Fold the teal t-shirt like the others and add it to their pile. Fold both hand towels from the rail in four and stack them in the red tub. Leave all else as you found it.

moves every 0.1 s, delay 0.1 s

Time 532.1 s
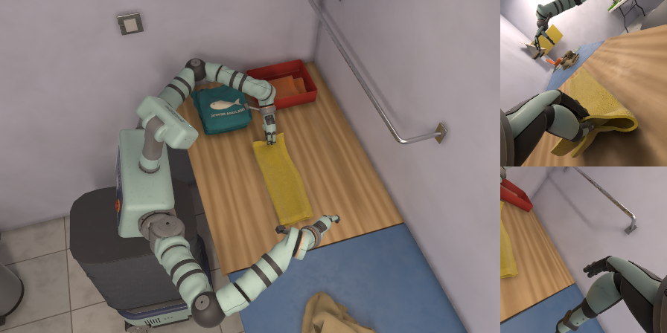C555 R555808405524595521571469563081t512489603i518589604m503589606e469788339 L518852528500599486468514594000t514465603i518452605m504452604e445805583

L501484491503500499500
L501489494
hold
hold
hold
hold
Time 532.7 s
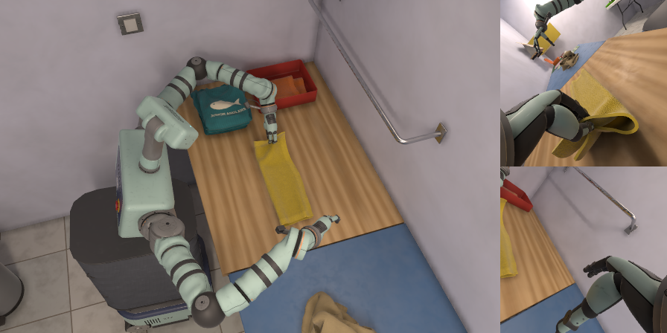C555 R555808405524595521571469563081t512489603i518589604m503589606e469788339 L519847526501599489469511594000t514465603i517452605m504453604e446802581

hold
L500490494502500500500e507493495
L502482487504501500500t501482492i500513494m500505498e511488492
L503479484504501499500e514488490
L504481483503500499500t502481491
L504481483503500499500i498514494
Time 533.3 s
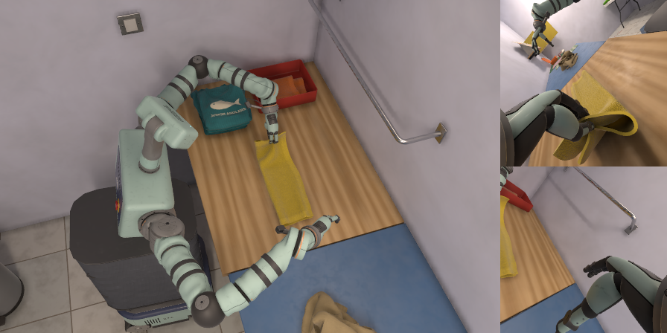C555 R554808405524595521571469563081t512489603i518589604m503589606e469788339 L520841521501600493470507595000t514465603i518453605m503454604e449798579

L504483483504500500500m500505498
L504484483504500500500
L504486482504501499500t502481491
L504487481504501499500
L505488480504500500500
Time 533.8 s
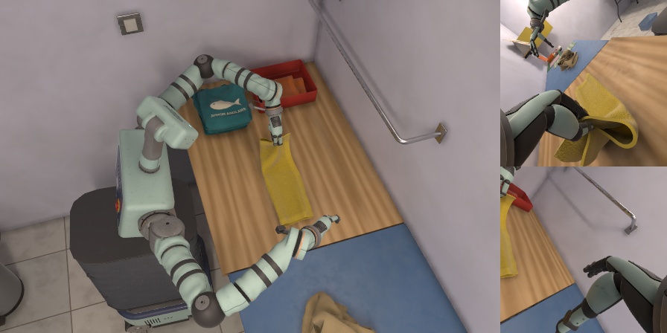C555 R555808405524595521571469563081t512489603i518589604m503589606e469788339 L523833512502600501470500595000t513465603i516452605m503454603e456793573

L505489479505500500500
L505489479505501499500
L505490478504501499500
L505492478504501500500
L505494479504500500500e515491478
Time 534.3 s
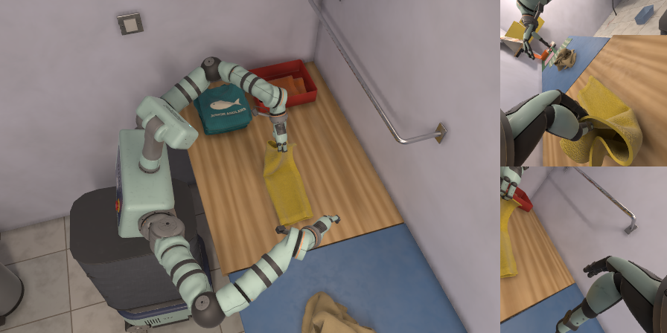C555 R555808405524595521571469563081t512489603i518589604m503589606e469788339 L526828500503600509471492595000t513465603i516452605m503454603e464788564

L505496478504500499500
L505497478504501499500
L505500479504501499500
L505502479504501499500
L505504478504501499500
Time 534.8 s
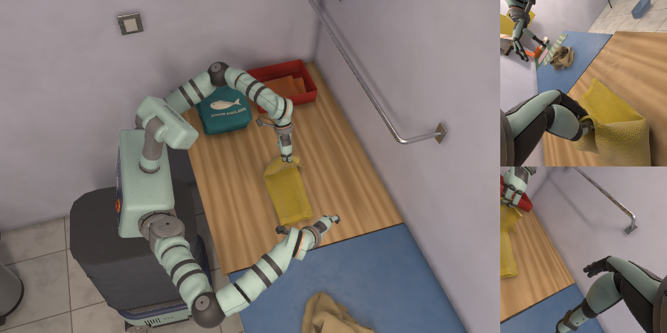C555 R555808405524595521571469563081t512489603i518589604m503589606e469788339 L530826488503598518473484595000t513465603i516452605m503455603e471784552

L505505478504501499500
L505505479504501499500
L504506480504501499500
L504507481504501498500
L504507482504501498500
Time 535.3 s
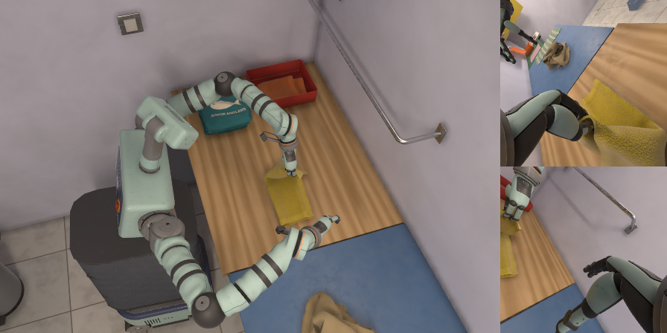C555 R555808405524595521571469563081t512489603i518589604m503589606e469788339 L533830476504597526474476594000t513465603i516452605m503455603e477784539

L503506484504500499500
L501503491
L499500498
hold
hold
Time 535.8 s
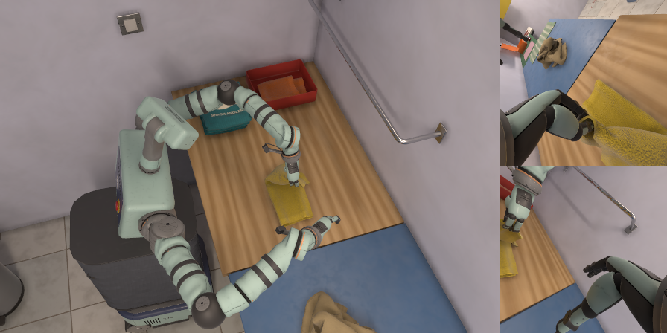C555 R555808405524595521571468563081t512489603i518589604m503589606e469788339 L535833469506595531474472592000t513465603i516452605m503455603e479785531

hold
hold
hold
hold
hold
L498503495501500500500
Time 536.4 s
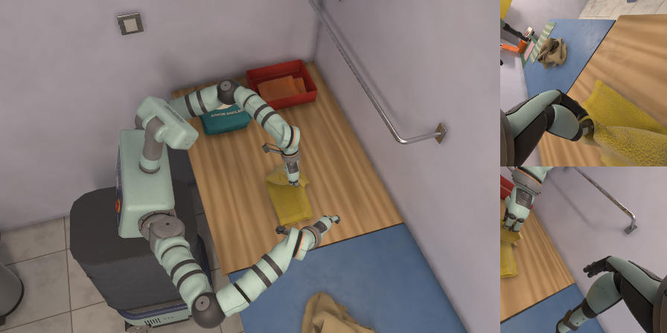C555 R555808405524595521571469563081t512489603i518589604m503589606e469788339 L535833469506595531474472592000t513465603i516452605m503455603e479785531

L498507488502500501500e505502482
L498508485503500501500
L498508485
L498508487502500500500
L498508489502500501500
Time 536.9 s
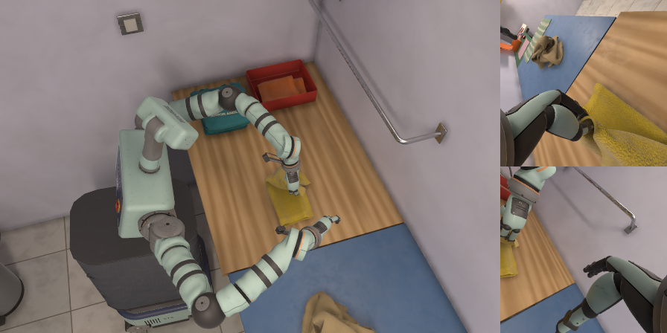C555 R555808405524595521571468563081t512489603i518589604m503589606e469788339 L535838462504594534475468591000t513465603i516452605m503455603e481785525

L498508489502500501500
L498509489502500500500
L499509491502500500500
L499509492502501500500
L499509492502501500500
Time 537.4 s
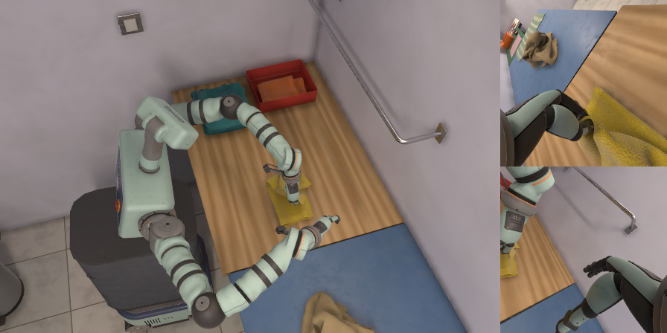C555 R555808405524595521571469563081t512489603i518589604m503589606e469788339 L535844456503592538475464590000t513465603i516452605m503455603e482788517

L499509493
L499509494501500501500
L499509494502501501500
L499508495
L499508495501500500500
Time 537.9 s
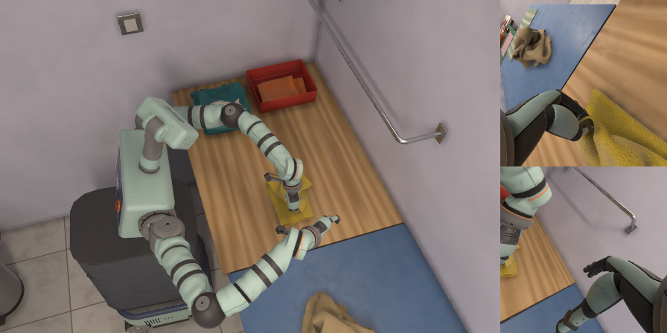C555 R555808405524595521571469563081t512489603i518589604m503589606e469788339 L535850452502591541477460589000t513465603i516452605m503455603e483792510

L500507496501500500500
L501506498501501499500
L502505499
L503505499501500499500
L505505499501500499500
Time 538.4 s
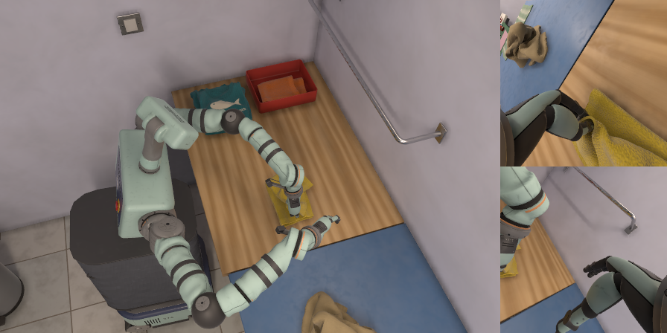C555 R555808405524595521571469563081t512489603i518589604m503589606e469788339 L536854450503590543478459588000t513465603i516452605m503455603e483796506

L505505500
L505504501500501498500
L505503502501501498500
L503501502
hold
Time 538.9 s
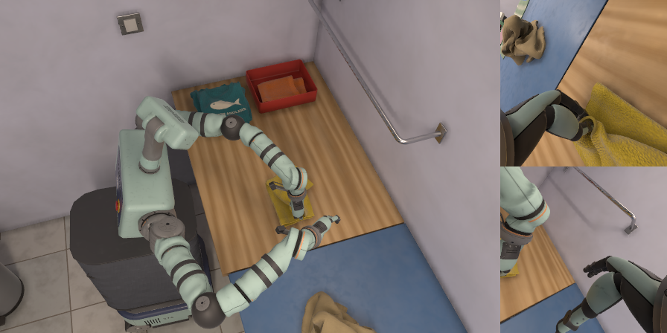C555 R555808405524595521571469563081t512489603i518589604m503589606e469788339 L540857450505589544478458588000t513465603i516452605m503455603e483799502

hold
hold
hold
L499497500498500500500t502481491
L499497499497500499500t501488495i501510496m501501499
L499497499497500499500t500501500i501500500m501495501
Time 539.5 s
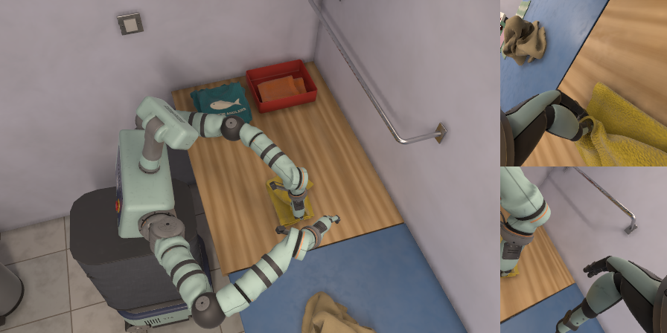C555 R555808405524595521571468563081t512489603i518589604m503589606e469788339 L541857450505590543478459589000t513465603i516452605m503455603e483800502

L499497498497500499500t499507502i501497501m501495502
L499497497496500499500t499514502i500491501m500489502
L499497497496500499500t499510501i500495500m500495501
L499497498495500498500t500510500i500493500m500493500
L499497498495500498500t500501500i500499500m499500500
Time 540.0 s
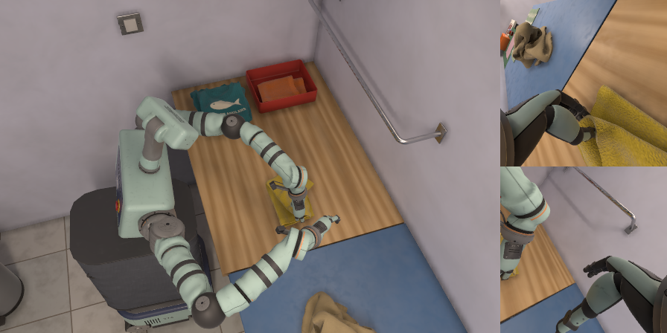C555 R555808405524595521571468563081t512489603i518589604m503589606e469788339 L541856448507593537477466591017t513476605i517446605m504446605e483800504

L499497497495500498500t500505500i500495500m500495500e500500503
L500498496495500498500t500501500i500498500m500498500
L500498495494500498500t500507500i500493500m500492500
L500498495494499498500t500501500i500499500m500499500
L500498494495499497500t500506500i500494500m500494500
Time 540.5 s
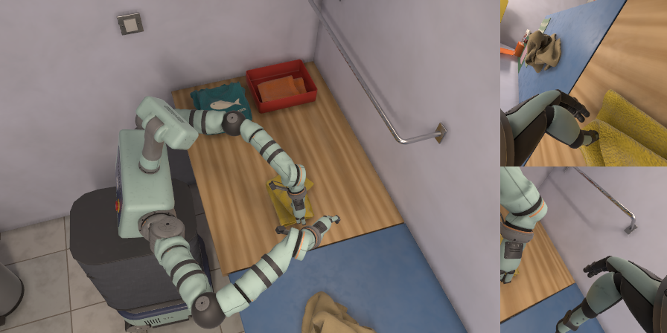C555 R555808405524595521571468563081t512489603i518589604m503589606e469788339 L542856445510596527475476594028t513481605i518440605m503440605e484799508

L500499493495499497500t500502500i500499500m500499500
L501499493494498497500t500507500i500493500m500493500
L501498493494498497500
L500498493495499497500
L500498493496499498500
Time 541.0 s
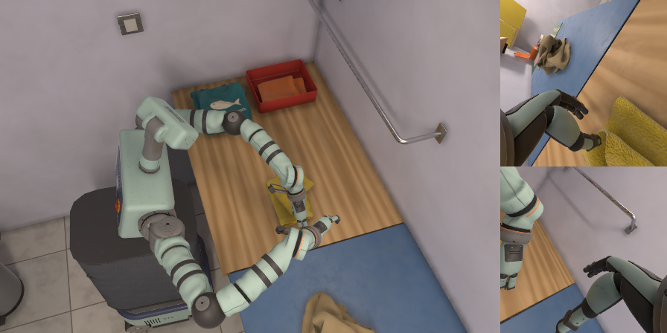C555 R555808405524595521571468563081t512489603i518589604m503589606e469788339 L543856440515597518472487595041t512487605i518434605m503433605e484801509

L501498494496498498500
L500497494496498497500
L500497495497498497500
L499496497497498498500
L499494498497499498500
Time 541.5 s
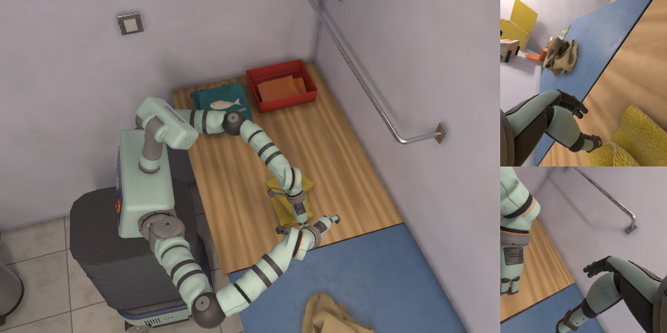C555 R555808405524595521571468563081t512489603i518589604m503589606e469788339 L544855436518598512468495595043t512489605i518433605m503432605e484801509

L499492498497499498500
L499490499498498498500
L499490500498498499500
L498493500
hold
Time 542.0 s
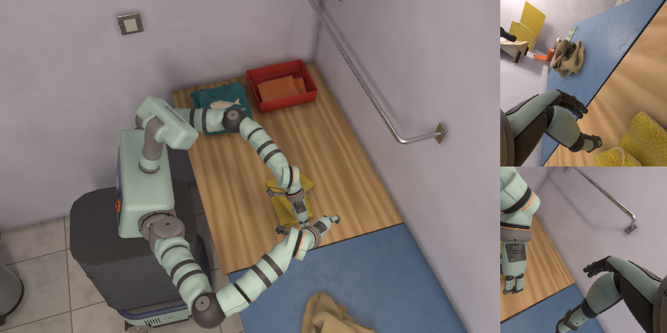C555 R555808405524595521571468563081t512489603i518589604m503589606e469788339 L545852435521598508465500594043t512489605i518433605m503432605e484799511

hold
hold
Rt500501500 L498492502
R499498502500500501500t500502501i500499501m500498500 L497486503500499500500e499492500
R500498503 L497484504e499490500
R500498503499500500500t500502501i500498501 L497484505499499501500t500501500i500499500
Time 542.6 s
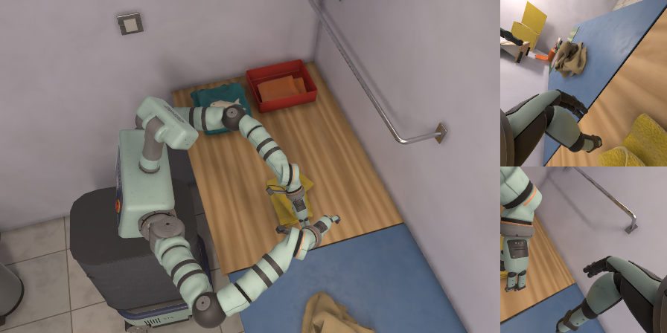C555 R555808405523595521571469563081t513491603i518588605m503588606e470788339 L544848436520598508464500593043t512489605i518433605m503432605e483797511

R500498503499500500500 L496484506499499501500
R501498504t500502501i500499500m500498500 L495484507500499501500m500499500
R501498505t500505501m501500500 L495484508500498501500
R501498506499500500500t500510502i499496501m500498500 L494485509499499501500t500501500i500499500
R501498507499500501500t500501500i500499500m500501500 L494484513499498501500
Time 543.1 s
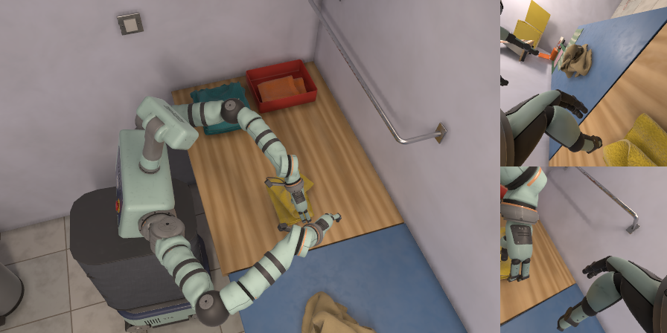C555 R556808407522595520571470563079t513495605i518585605m503587606e472789340 L543840439518598508462500593045t512489605i518432605m503432605e483791515

R502499509499499502500t500503501i500496501m500498500e511499508 L493484516499497502500t500502500i500499500m500499500
R502501513498499502500t500498499i500500499 L490484522i500499500
R501503518497499502500t500501499i500497499m500496499 L488484528500497501500i500499500m500498500
R501505522497499502500t500501499i500498499m500496499 L487483534500496502500i500499500e490486530
R501505524498499502500t500502500i500497500m500496500 L486484538499497502500t500501500i500498500e488488534
